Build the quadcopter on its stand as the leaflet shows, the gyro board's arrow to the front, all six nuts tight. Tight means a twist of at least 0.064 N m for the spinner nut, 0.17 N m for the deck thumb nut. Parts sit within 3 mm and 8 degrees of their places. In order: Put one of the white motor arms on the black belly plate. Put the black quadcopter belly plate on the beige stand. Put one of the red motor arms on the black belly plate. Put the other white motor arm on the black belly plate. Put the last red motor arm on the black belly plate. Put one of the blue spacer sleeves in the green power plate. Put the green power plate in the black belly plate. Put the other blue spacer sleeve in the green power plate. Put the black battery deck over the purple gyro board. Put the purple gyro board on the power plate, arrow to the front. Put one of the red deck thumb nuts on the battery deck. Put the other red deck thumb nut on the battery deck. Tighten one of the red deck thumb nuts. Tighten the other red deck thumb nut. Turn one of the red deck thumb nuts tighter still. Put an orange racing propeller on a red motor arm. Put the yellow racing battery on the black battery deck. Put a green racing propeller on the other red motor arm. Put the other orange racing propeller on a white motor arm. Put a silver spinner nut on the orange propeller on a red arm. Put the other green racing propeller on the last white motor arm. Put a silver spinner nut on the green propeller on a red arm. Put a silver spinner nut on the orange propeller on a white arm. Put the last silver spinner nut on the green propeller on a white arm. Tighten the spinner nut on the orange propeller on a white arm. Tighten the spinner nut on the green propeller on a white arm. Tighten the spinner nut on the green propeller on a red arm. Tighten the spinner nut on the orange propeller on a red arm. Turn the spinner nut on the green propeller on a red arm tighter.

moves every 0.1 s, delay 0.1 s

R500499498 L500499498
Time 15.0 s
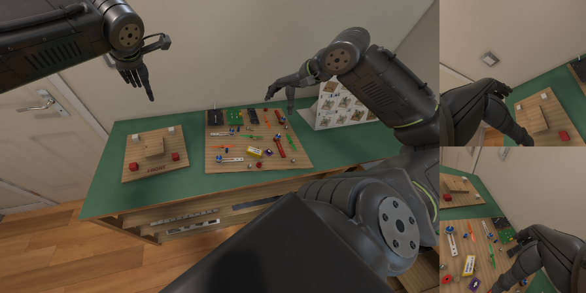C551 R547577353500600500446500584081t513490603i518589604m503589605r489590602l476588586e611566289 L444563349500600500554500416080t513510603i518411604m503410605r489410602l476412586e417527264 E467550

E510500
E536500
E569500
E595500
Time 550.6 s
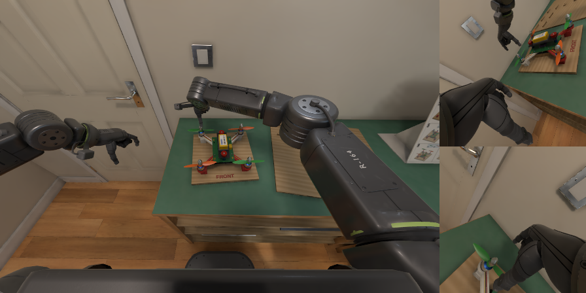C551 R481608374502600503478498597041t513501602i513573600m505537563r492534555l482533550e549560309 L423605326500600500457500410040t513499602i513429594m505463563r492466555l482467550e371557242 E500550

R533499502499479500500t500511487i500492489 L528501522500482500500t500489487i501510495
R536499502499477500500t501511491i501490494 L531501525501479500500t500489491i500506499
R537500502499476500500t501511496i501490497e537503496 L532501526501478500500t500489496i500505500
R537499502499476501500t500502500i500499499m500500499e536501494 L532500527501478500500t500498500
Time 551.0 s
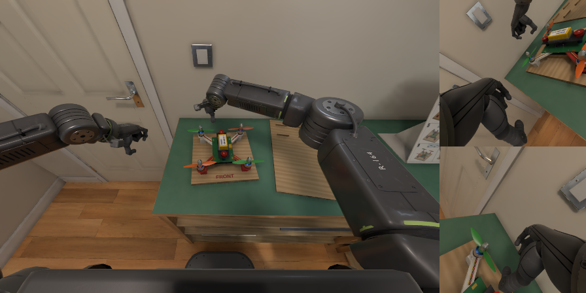C551 R492608374501600502452499588022t514515591i514562591m505537563r492534555l482533550e563561308 L433605334500600499480499402022t513485591i513437592m505463563r492466555l482467550e374551257 E500550

R537499501499476501500t500501500i500499500m500500499e533504493 L532500527501478500500t500498499i501506499m500500498r500500499l500500499
R538498502499477501500t500502499i500498500m501500500 L532501527501477500500t500498499i500502500m500501500r499500500l500500501e531483553
R538499502499477500500t500503499m500500501 L532501526501477500500r500500501
R537499502499476500500t500501500i500499500 L532501526501477500500t500500499m500500501r500500501l500500501
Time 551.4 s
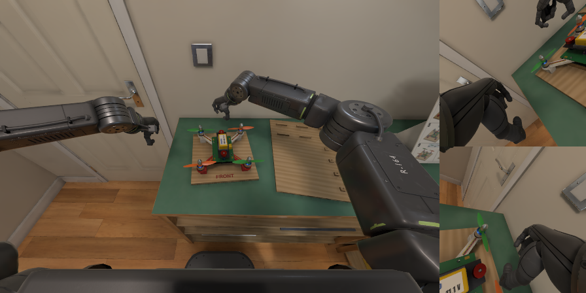C551 R503608375500600502432499573020t513516590i514561591m506537562r492534555l482533550e574562306 L442606343500600499504499400019t513483590i514440591m505464562r491466555l482467550e384545275 E500550

R537500501499476500500t500502499i500497499m500500499r500500499 L532501526501478500500t501499500i500499500
R537499502499476500500t500501500i500500501m500500499r500500501 L532501526501478500500
R537504502499476500500i500498500r499500500 L532501526500478500500e549491541
R535511502500476500500i500501500m500500501r500500501 L532501526500478500500e554484537
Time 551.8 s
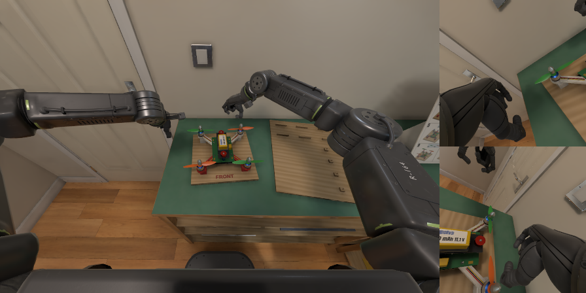C551 R516608376500600500414500551018t513518590i514560592m505537562r492534556l482533550e578566304 L453607353500600499531499405018t514482590i514439591m505463563r492466556l482467550e398542290 E500550

R529519501500480500500 L531501526501478501500e559481533
R519524500500487500500i500501500 L531501526501478501500e563482529
R510521499 L530501526501477501500e566485525
R503513498 L530501527501477500500e566491521
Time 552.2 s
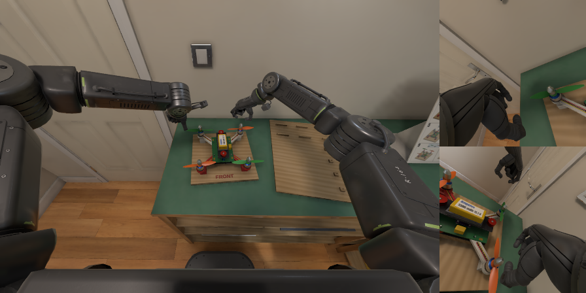C551 R524615377499600500406500534018t513518590i514561591m505537563r492534556l482533550e577570303 L464607362500600499555499417018t514482590i514439591m505463563r492466556l482467550e419536300 E500550

R501505498 L530505526501478500500e563505519
L529514525501480500500e558520517
L524521519501484500500
L515524512501489500500
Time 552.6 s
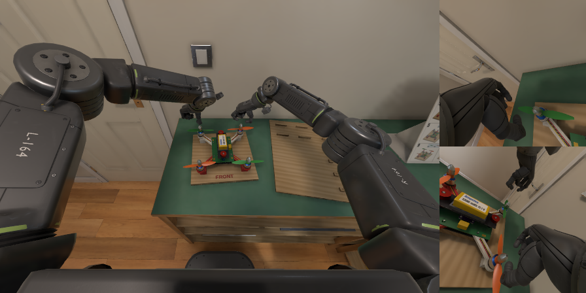C551 R524617377500600500406500534018t513518590i514561591m505537563r492534556l482533550e577571303 L474612371500600499574500433018t514482590i514439591m505463563r492466556l482467550e439540306 E500550

L506520505
L501512500
hold
L499501498
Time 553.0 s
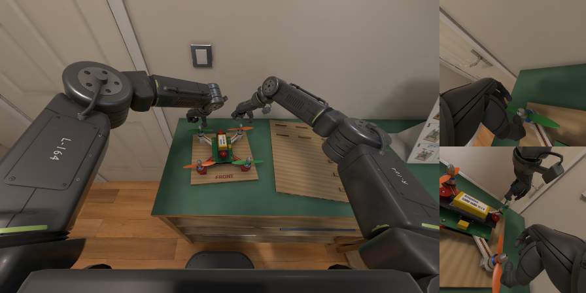C551 R524617377500600500406500534018t513518590i514561591m505537563r492534556l482533550e577571303 L476617373500600500577500436018t514482590i514439591m505463563r492466556l482467550e443544308 E500550

hold
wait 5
R499499498
R498499498 L499499498
hold
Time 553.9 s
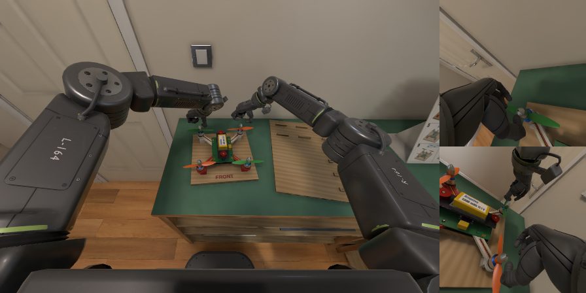C551 R524617377500600500406500534018t513518590i514561591m505537563r492534556l482533550e577571303 L475617373500600500577500436018t514482590i514439591m505463563r492466556l482467550e443544308 E500550

hold
L499499499
hold
hold
R499504498500499500500 L499504498
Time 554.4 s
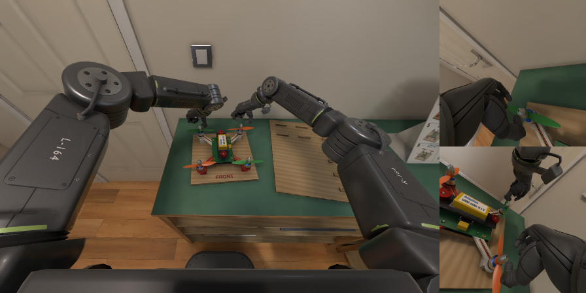C551 R524617377500600500406500534018t513518590i514561591m505537563r492534556l482533550e577571303 L475617373500600500577500436018t514482590i514439591m505463563r492466556l482467550e443544308 E500550

R499508498 L499508497
R499512498 L499512497
R499513498 L499513498
R499513498 L499513499
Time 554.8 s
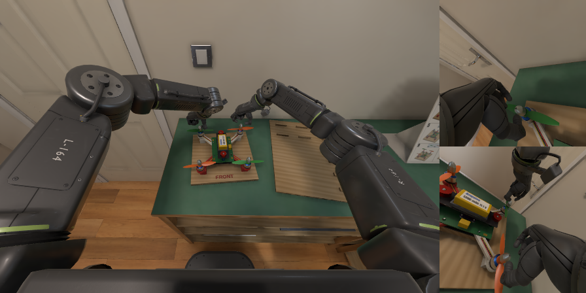C551 R523621376500600500406500533018t513518590i514561591m505537563r492534556l482533550e576573303 L475621372500600500577500436018t514482590i514439591m505463563r492466556l482467550e443547308 E500550

R499511499 L499511499
L500507498
R500503498 L500503498
R500500498
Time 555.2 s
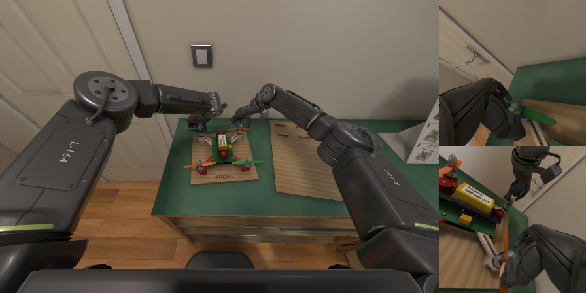C551 R523624376500600500406500533018t513518590i514561591m505537563r492534556l482533550e575574303 L475624372500600500577500436018t514482590i514439591m505463563r492466556l482467550e443549308 E500550

Rt500503500i500497500 Lt500497500i500503500
Rt500502500i500499500r500500499 Lt500498500i500502500r500500499
Rt501504499i501496499m500500498r500500498l500500499 Lt500496499i501504499m500500498r500500498l501500498
Rt501503500i500498500m500500499r500500499l500500501 Lt500497500i500502500m501500500r500500499l501500500
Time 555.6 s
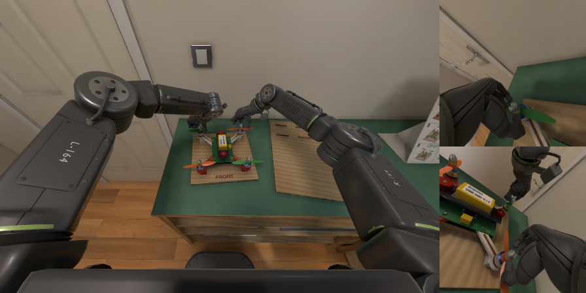C551 R523624377500600500406500533015t514520590i514559591m505537562r492534555l482533550e575574303 L475624372500600500577500436015t514480590i514442591m505463562r492466555l482467550e443549308 E500550

R499499498t500501500i500498500l501500500 L499499499t500499500i500502500m500500499
Rm500500501r500500501l500500501 Lm500500501r500500501
Ri500499500 Li500502500
Rt501503499i501496499m500500499r500500499l500500499 Lt500497499i501504499m500500499r500500499l500500499
Rt500501500i500500501m500500501r500500501l501500500 Lt500499500i500499500m500500501r500500501l500501500
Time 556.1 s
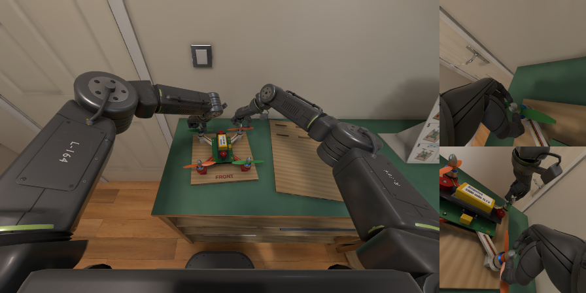C551 R523624376500600500406500533012t514522590i515556591m505537562r492534555l482533550e575574303 L475624372500600500577500436011t514478590i515445591m505463562r492466555l482467550e443549308 E500550

Ri500501500r500500501 Li500498500r500500501l500501500
Rm500500501r500500501 Lm500500501r500500501l500500501
Ri500501500
Ll500499500
hold
Rt501502500i500497500 Lt500498500i500502500
R500499498500501500500t500505500i500495500 Lt500495500i500504500
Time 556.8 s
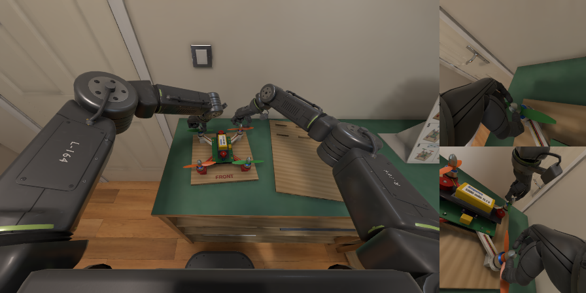C551 R523624376500600500406500533011t514523590i515556592m505537563r492534556l483533550e575574303 L475624372500600500577500436011t514478590i515443591m505463563r492466556l482467550e443549308 E500550

L500500499500501500500i500504500
R500499499500502500500t500501500i501495500 Li500505500
R499499499500502500500t500497500i500495500 L499500499500502500500t500503500i500505500
R499499499500502500500t500498500i500499500
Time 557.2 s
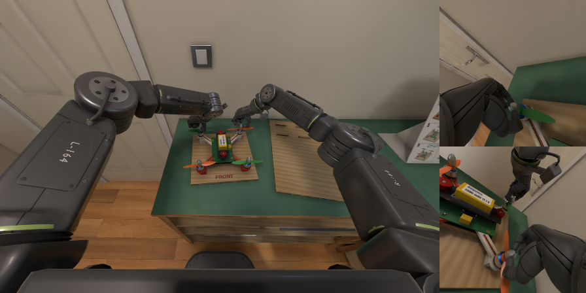C551 R523624377500600500406500535007t514524591i515551592m505537563r492534556l483533550e575575303 L475624372500600500576500435006t514475590i515448592m505464563r492466556l482467550e443549308 E500550

R499500498500505500500t501504498i501497498m500500499r500500499l500500499 L499499499500505499500t501499499i501502499r500500499
R501500498500522499500t501509497i501493496m500500497r500500497l500500498 L499499499500522499500t501493497i501505496m500500498r500500498l500500498
R501499498500542499500i501493496 L500499499500541500500t502488495i502509494m500500497r500500497e465497496
R500499498501555500500t501508497i501493496m500500497l501500498 L499499499500555500500l501500498
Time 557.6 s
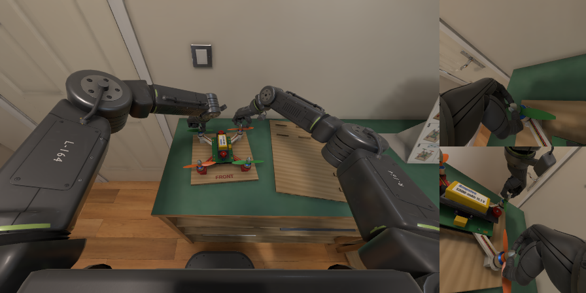C551 R524624377502600499422502562005t514526590i515550591m505537560r492534553l482533548e580573301 L475624373500600499553500415005t515474590i515450590m505463560r492466554l482467549e437547308 E500550

R500499497501560501500t501508496i502491495m500500497r500500498l501500498e514484497 L499499499500560500500t501488495i502510495m500500497r500500498l501500498
R499499497501561501500t501509496i502490495r500500498 L499499499500562499500m500500497r500500498e452508489
R499499497501561501500t501510496i502489494m500500497r500500498l500500498 L499499499501561499500i502511495r500500498l500500498
R498499497502558500500r500500498l500500498 L499499499501558499500m500500497r500500498l500500498
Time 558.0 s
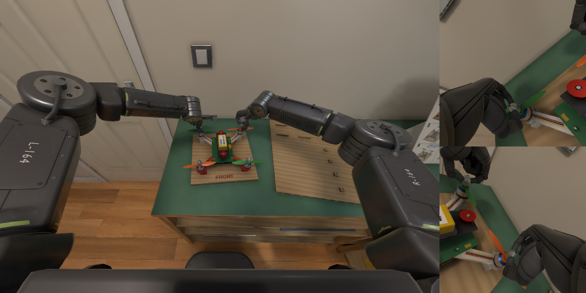C551 R524624376500600499483501599005t514526590i515551591m506537556r492533551l483533546e583569301 L475624373499600499483499401004t514474590i516449591m505463557r492467551l482467546e421548304 E500550

R498499497502555500500m500500497r500500498e471499512 L499499499501554499500
R498499497501543500500t501505498i501494497m500500499r500500499 L500499499501551499500m500500497r500500498l500499498
R499499498t501500500i500499500m500500502r500500501l500500501e481500507 L500499499501551498500e489542497
R499499498500505499500t500499500i500501500m500500502e494497502 L500499499501552498500
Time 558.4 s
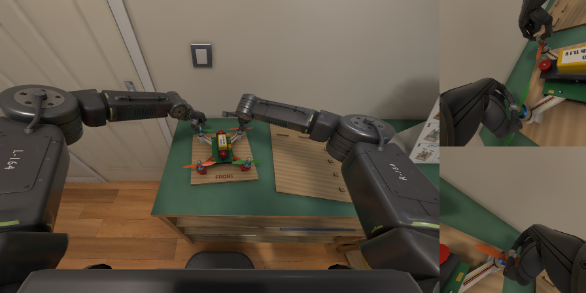C551 R524624376499600500527500596005t514526590i515551592m506537555r492533550l483533545e576568304 L476624373499600499434498425004t514473590i516450591m505463554r492467550l482466544e415555302 E500550

R499499499500479499500t500498500i500502500 L500500499500555499500m500499499r500499498l500499498
R500499499500457500500t500497500i500502499 L500500499500554498500t501492497i500508496r500499499l500500499
R501499499500443500500t500496500i500502499e526497490 L500500498500538498500t500498499i500503499m500500501r500500501l500500501
R500499500500438501500t500498500i500503500 L500500498500515498500t499501500i501500500m500501501r500501501
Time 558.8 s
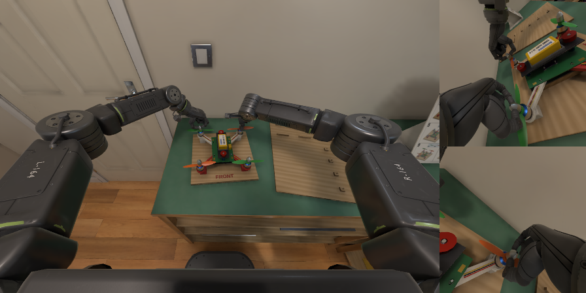C551 R524624376501600499479502598011t514522590i515554591m506537557r492533551l482533546e581567302 L476623373500600500402500478005t515473590i515449592m505463554r492466549l482466544e421567304 E500550

R500498501501437501500i499502500 L499500498500483500500t499502500i500499500l500500501
R499497501501438501500 L498500498500459500500t499503500i500498500
R499497501502441502500i499501500m500500503r500500502l500500501 L498500498500448499500t500503500i500498499e476468492
R498498500501445502500i500501500m500500504 L499498497501446498500t500503500i501497499
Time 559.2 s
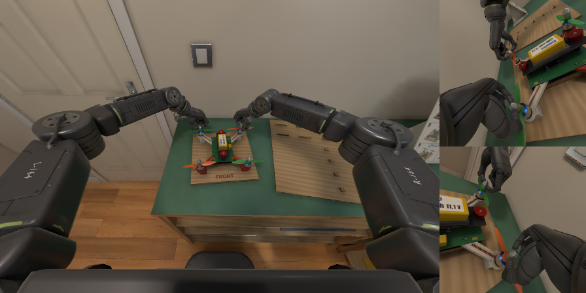C551 R524624376502600499419502559012t514522590i514556591m506537558r492533552l482533547e583570301 L475624374499600499422499438009t514477590i516446592m505464554r492467549l482466545e415563302 E500550

R498499499501459502500m500500504l500500501 L500498497501448499500i501497499e501462500
R499499498501476502500m500500503r500500502l500500501 L500499497500449499500i500497500m500500501r500500501e508478503
Rl500500501 L500499497500447499500i499499500m500500504r500500502l501501502
Rl500500501 L501498498501443500500i498500500m500500505r500500504l500501503
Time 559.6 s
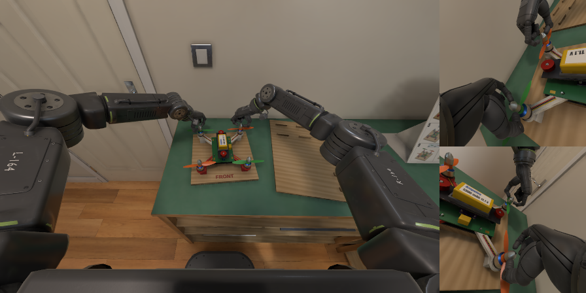C551 R523624376499600500406499533012t514522590i514557591m506536562r492533554l482533548e576573303 L475624373500600498465498406012t514478590i516443591m505464556r492467550l482466545e416553302 E500550

Rr499501501l500500501 L501498499501439500500m500500505r500500504l500500503
Rl500500502 L501498499501437501500m500500504l500500502e541501513
L501499498501437501500r500499503e549500513
L501499497501437501500m500500502l501501502e557499512
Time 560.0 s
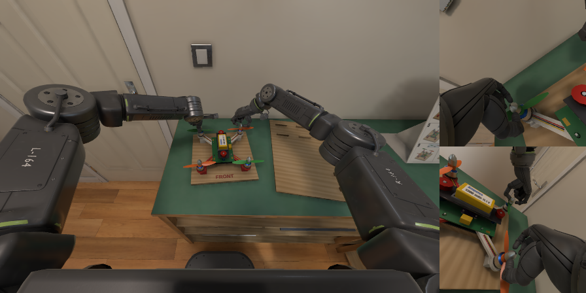C551 R523624377500600500406499533012t514522590i514557591m506537562r491534555l482533550e576573303 L475624373501600500545499411011t514478590i514444591m505464561r492466555l482467548e427552306 E500550

L501499497500445501500e556499509
L501498497500464501500l500500501
Ll500500501
hold
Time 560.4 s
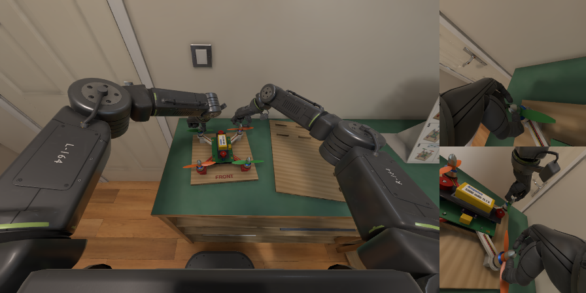C551 R523624376499600500406499533012t514522590i514557591m506537562r491534555l482533550e575573303 L475624373501600501576500435012t514478590i514444591m505464562r492466556l482467550e440552308 E500550

hold
hold
R500500498500501500500t501504500i500496500 L500500498t501496500i501504500
Ri500495500 Lt501495500
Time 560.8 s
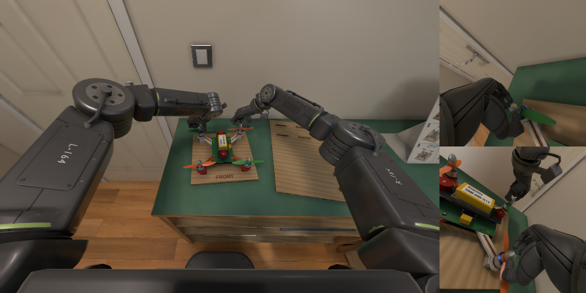C551 R523624376500600500406499533011t514523590i514556591m506537562r491534555l482533550e576573303 L475624372500600500577500436011t514477590i515444591m505464562r492466556l482467550e441552308 E500550

R500500499500502499500 L500500498500501500500i500504500
Rt500498500i500495500 L499500498500502500500t500502500i500504500
R499499499500502500500i501495500 Li499500500
R499499498500505500500t500502499i500497498 L499499499500505500500t500497498i501504498m500500499r500500499l500500499
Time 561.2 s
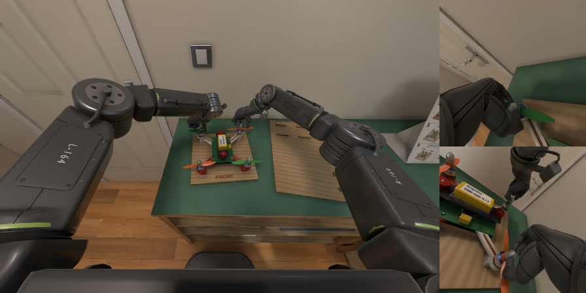C551 R523624377500600500407500536008t514523590i515550592m506537562r491534555l482533550e576573303 L475624372500600500576500435008t514477590i515448591m505464562r492466556l482467550e441552308 E500550

R501499498500522500500t501508497i501494496m500500498r500500498l501500498 L500499500500522500500t501491497i502507496m500500497r500500497l500500498
R501499498500541499500t501512495i502491494m500500497 L500499500500541500500t501489496i502509496e469491495
R500499497500555500500r500500497 L499499499500555500500t501492497i501507497m500500497l501500498
R499499496500560501500t502511496i502489495m500500497l501500498 L499499499500560500500t501491496i501508496m500500497r500500498l501500498e457490489
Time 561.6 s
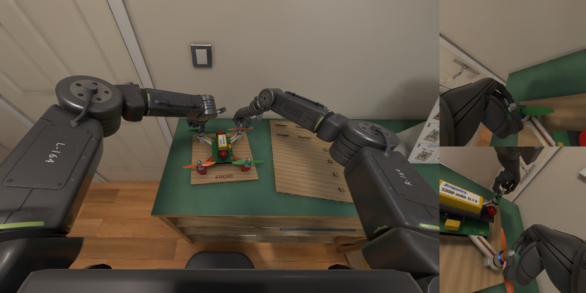C551 R524624377502600499428502569005t513526589i515550591m506537559r491534553l482533548e582570301 L475624373500600500546500411005t515474590i516449591m505464559r492466553l482467548e432549307 E500550

R499499497501561501500r500500498 L499499499500562500500t501491496i501509495r500500498
R498499497501560501500m500500497r500500498l500500498 L499499499500561499500t501490496i502510495m500500497r500500498l500500498
R498499497502557500500i502488494r500500498l500500498e478496510 L499499499500558499500t500489495i502512494r499500498l500500498
R498499498502554500500 L500499499501554499500m500500497r499500498
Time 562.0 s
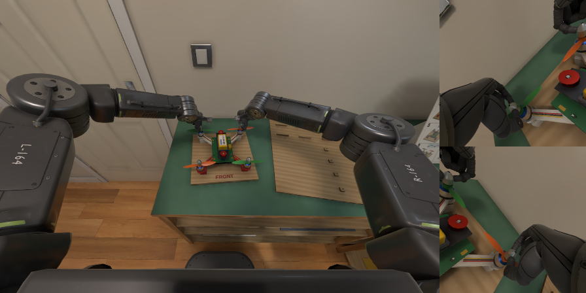C551 R524624376500600499491501600004t513527590i515550591m506537556r491534551l482533546e582566302 L475624373499600499475498403004t516473590i516449591m505464556r492466551l483467546e419548303 E500550

R498499498501542500500t501505498i501494497 L500499499501551499500
R498500498501525499500t500501500i500500499m500500501r500500501l500500501e481503506 L500499500501549498500m500499498r500499498l500499498e487542497
R498500498500506499500t500499500i500501500 L500499500501550498500
R499500499500481499500t500498500i500502500 L500500499500553499500
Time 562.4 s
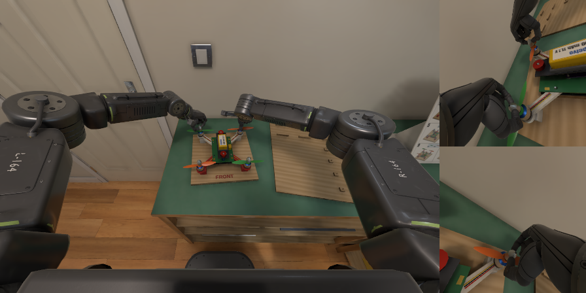C551 R524624376500600500527500596005t513526590i515551592m506537557r492534551l482533546e576566304 L476624373499600499424499435004t515473590i515449592m505463553r492466548l482466544e415558302 E500550

R500500499500459500500t500497500i500502500e522497492 L500500499500554498500t500492496i502509495
R501500499500445500500t500497500i500502500 L500500498500540498500t500497499i501503499
R501499499500439500500t500497500i500503499 L500500498500518498500t500501500i500499500r500500501l500500501
R500498500500438501500t500499500 L499500498500486499500t499502500
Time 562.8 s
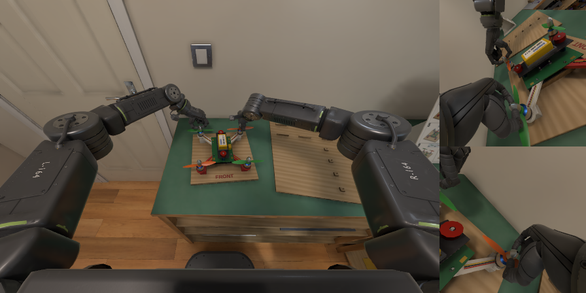C551 R524624376501600498462502593011t513522590i515555591m506537557r492534551l482533546e583565301 L476624373500600500403500477005t516473590i515448592m505463553r492465549l482466544e421567304 E500550

R499497501501438501500i499502500m500500502r500500501l501500501 L498500498500461500500t499503500i499498500
R498497501501441502500t501500500m500500504r500500502 L498499498501448500500t499503501i499498500e476466492
R498497500501444502500r500500503l500500501 L499498498501446499500t500503500i500497499
R498498499501457503500i500501500m500500503r500500502l500500501 L500498497501448499500i500497499e502462501
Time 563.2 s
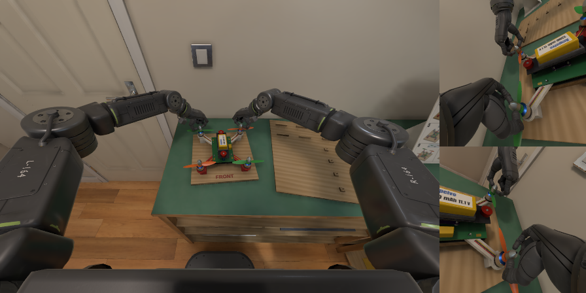C551 R524625377502600499416502554011t513522590i514556592m506536560r492533553l482533547e580571302 L475625373498600500427499432010t515476590i515445592m505463553r492465549l482466544e415559302 E500550

R499499498501475502500t501500501r500500502l500500501 L501499497500449499500t500501500i500498500m500501504r500500502l500500501
Rl500500501 L501498497501447499500m500500505r500500503l500500502
R500499498501497500500m500500501l500500501 L501497498501443500500m500500505r500500503l500500503
Rl500500501 L500497499502440500500m500500505r500500503
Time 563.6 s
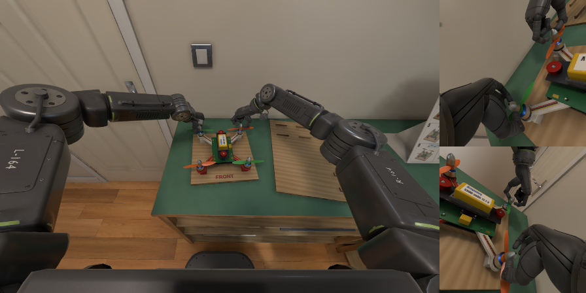C551 R523624376500600500406500533012t514522591i514557591m506536562r492533555l482533549e576572303 L475624373500600499490499401011t515477590i515443592m505463558r492466552l482466547e418551303 E500550

Rl500500502 L500498499501438500500m500500504
L500499499501437501500m500500503r500500502l500500501e546504512
L501500498500437501500l500500501e555505512
L502499496500443501500r500500501l500500501e557503510
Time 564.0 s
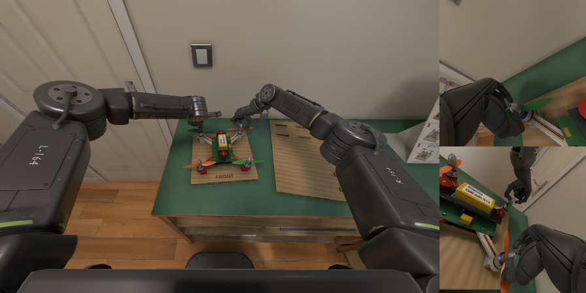C551 R523624376500600500406500533012t514522591i514557591m506536562r492533555l482533550e576572303 L475624373501600500560499420012t515478590i515443592m505463562r492466554l482466548e432552307 E500550

L502499496500462501500t499500500e540503505
Lr500501501e523501502
Ll501501502
hold
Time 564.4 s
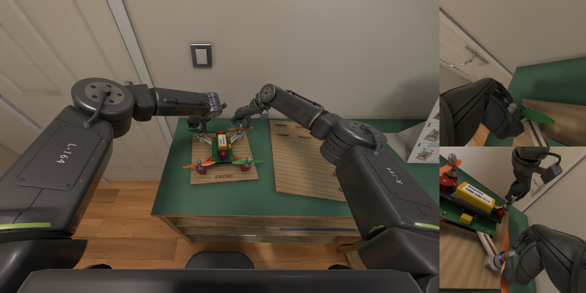C551 R523624376500600500406500533012t514522591i514557591m506536562r492533555l482533550e576572303 L475624372500600500577500436012t514478590i515443592m505463562r492466555l482466549e441551308 E500550

L499499498l500501501
R500499499t500504500i500496500 Lt500496500i500504500
R501499499500501500500t500505500i500495500 Lt501495500i501505500
L500499499500501500500i501505500
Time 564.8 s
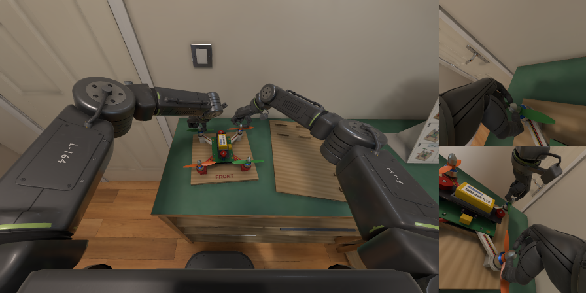C551 R523624376500600500406500534008t514525591i515554592m506536562r492533555l482533550e576572303 L475624372500600500577500436008t514475590i515446592m505463562r492467555l482467550e441551308 E500550

R500499499500502500500t500498499i501495500 Lt500501500i500505500l501500500
Ri501495500 L499499499500502500500t500503500i500501500
R499499499500502499500t500499499i500499499 L499500499500502500500t501497498i501505497m500500499r500500499l501500499
R500499498500508499500t500505498i500496497m500500499r500500499l501500499 L499500499500508500500t501492496i502508495m500500497r500500497l500500498
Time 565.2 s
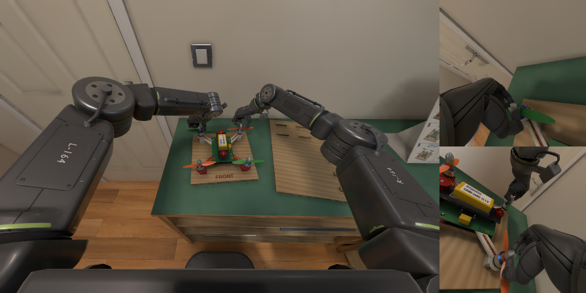C551 R523624377500600500406500535007t514523590i515550592m506536562r492533555l482533550e576572303 L475624372500600500576500435007t514476590i515449592m505463562r492467555l482467550e441551308 E500550

R501499498500526499500t501508497i501494496m500500497r500500497l501500498 L499499499500525500500t501488495i502511494
R501499498500545500500t501506498i501495498e523482494 L499499499500543500500i502509495m500500497l501500498
R500499497500556501500t501505498i501494497m500500497l501500498 L499499499500554500500t501488495i501511495m500500497r500500498l501500498
R499499496501559501500t500507497i501493496m500500497r500500498l501500498 L499499499500558500500r500500498e460493491
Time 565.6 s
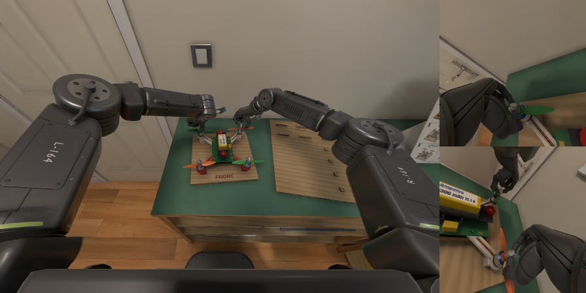C551 R524624377502600499430502572005t515526590i515550591m506536559r492533553l482533548e583567301 L475624373500600500543500410005t514474590i515450591m505463558r492467552l483467547e431549307 E500550

R499499496501560501500t501508497i502491496r500500498 L499499499500560499500i502512494m500500497r500500498l500500498
R499499497501560501500t501509497i502490495m500500497r500500498l500500498 L499499499500560499500r500500498l500500498
R498499497501557501500t502509496i502489494r500500498l500500498 L499499498500556499500e475503492
R498499498501554500500t502510496i502488494m500500498 L499499498501552499500m500500498r500500498l500499498
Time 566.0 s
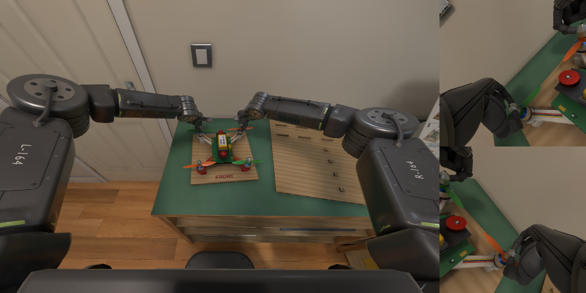C551 R524624376500600499494501600004t514527590i515551591m506537556r492533550l482533546e581563303 L475624373499600499475498403005t515474590i515450592m506463555r492467550l482467545e419548303 E500550

R498499498501541499500t501505498i501494497m500500499 L500499499501550499500
R499499498501523499500t499500500i501500500m500500501r500500501l500500501e482503506 L500499499501549499500e486543497
R498499498501504499500t500499500i499502500 L500499500501550499500m500499499r500499499l500499499
R499500499500478499500t500498500i500502500 L499500500501553498500
